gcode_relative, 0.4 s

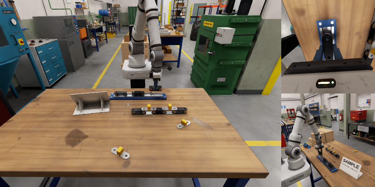R 396 137 84, 0 0 -100, 100 -3 0, 30. Base. Camera 1267 33 551, -86 0 -51, 0 100 -1

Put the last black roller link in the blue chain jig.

G91 G1 X0.0 Y1.1 Z-17.8 A0.0 B0.0 C0.0 S0.1
